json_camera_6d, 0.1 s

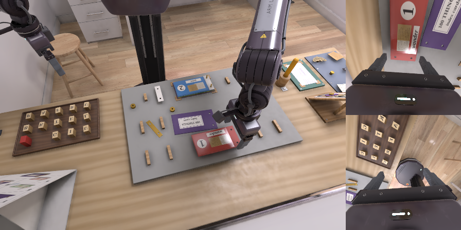R -414 -181 657, 2 54 84, -67 -62 41, 110. L 204 59 634, 2 54 84, -24 -81 53, 91. Base. Camera 629, -2 -54 -84
{"right": {"position": [-0.414, -0.181, 0.657], "rotation": [-0.743, 0.571, -0.348, -0.669, -0.620, 0.410], "gripper": 0.110}, "left": {"position": [0.204, 0.059, 0.634], "rotation": [-0.970, 0.215, -0.117, -0.244, -0.812, 0.530], "gripper": 0.091}, "base": [0.000, 0.000, 0.000]}

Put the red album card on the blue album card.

{"right": {"position": [-0.414, -0.181, 0.657], "rotation": [-0.743, 0.571, -0.348, -0.669, -0.620, 0.410], "gripper": 0.110}, "left": {"position": [0.205, 0.068, 0.649], "rotation": [-0.969, 0.215, -0.117, -0.244, -0.812, 0.530], "gripper": 0.091}, "base": [0.000, 0.000, 0.000]}
